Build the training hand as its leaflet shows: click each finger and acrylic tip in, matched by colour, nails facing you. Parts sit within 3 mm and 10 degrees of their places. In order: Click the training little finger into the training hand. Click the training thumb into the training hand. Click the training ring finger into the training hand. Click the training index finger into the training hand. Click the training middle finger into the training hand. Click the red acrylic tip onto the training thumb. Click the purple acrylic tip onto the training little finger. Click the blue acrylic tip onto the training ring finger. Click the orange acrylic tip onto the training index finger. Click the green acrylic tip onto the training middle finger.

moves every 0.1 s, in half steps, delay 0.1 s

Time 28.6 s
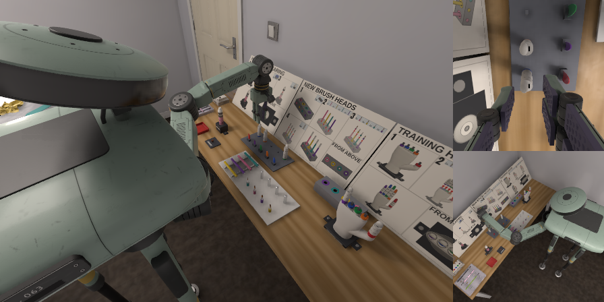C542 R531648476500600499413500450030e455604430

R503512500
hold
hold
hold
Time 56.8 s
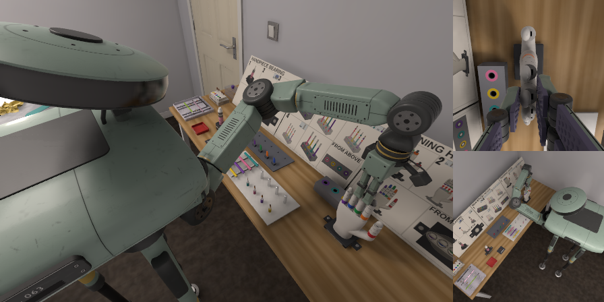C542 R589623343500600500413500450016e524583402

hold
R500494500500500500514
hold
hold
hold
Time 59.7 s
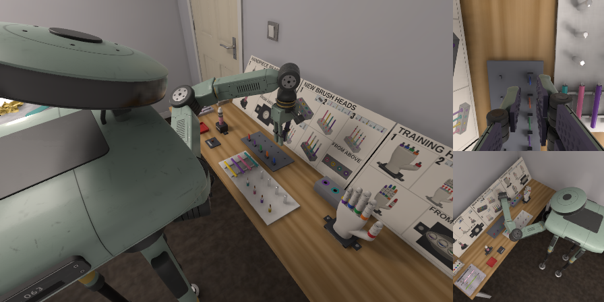C542 R545637423500600500413500450016e459596429

R443532593e440494486
R443530593
R443534595
R445534597
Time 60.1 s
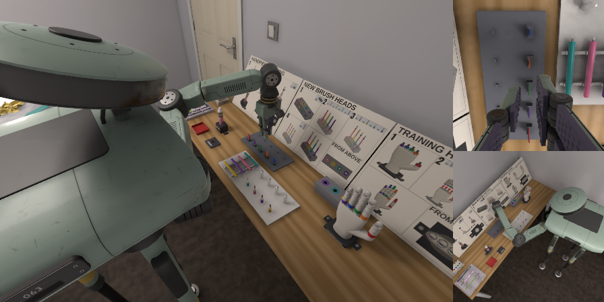C542 R533643442500600500413500450016e447599427

R445534594
R445532589
R452534581
R461536566
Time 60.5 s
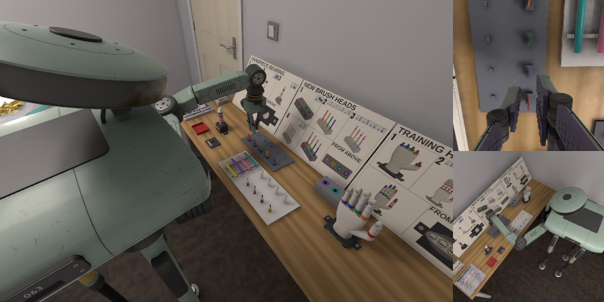C542 R522651461500600499413500450016e440604427

R475536542
R490532520
R498524506
hold
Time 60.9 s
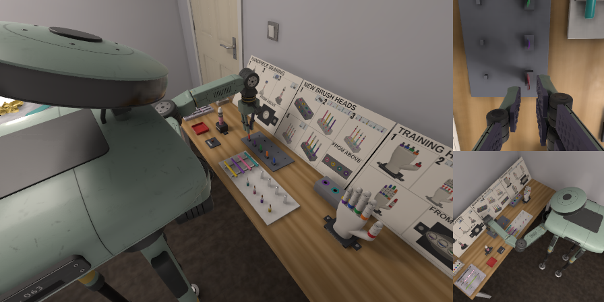C542 R517658469500600500413500450016e439609427

R501502498
hold
R500500500
R499510502
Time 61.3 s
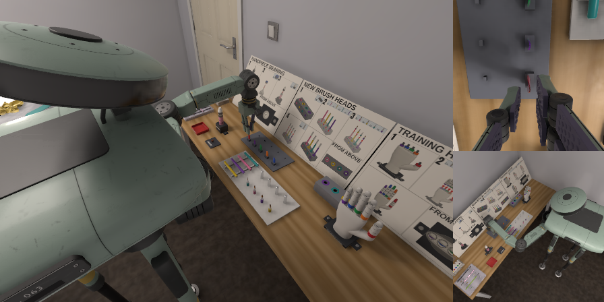C542 R518658469500600500413500450016e438609427

R499526502
R499536502
R500534500
R500524500
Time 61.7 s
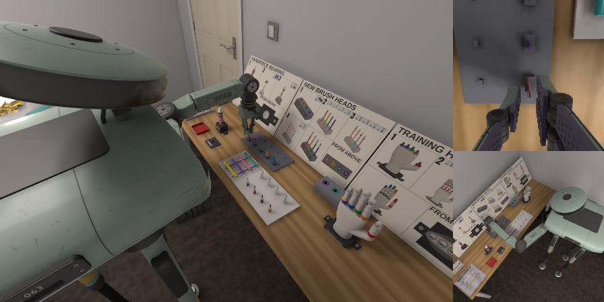C542 R517664469500600500413500450016e438611427

hold
hold
R500500500500500500484
hold
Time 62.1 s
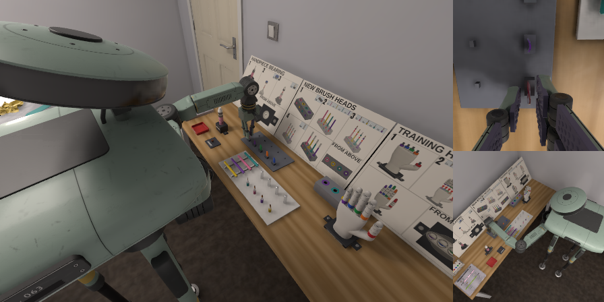C542 R517666469500600500413500450016e438613427

hold
hold
hold
hold
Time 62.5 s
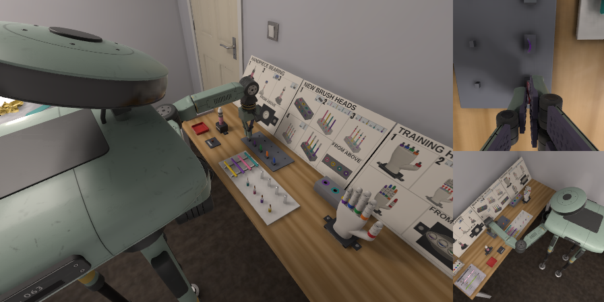C542 R517666469500600500413500450002e438613427

hold
hold
hold
hold
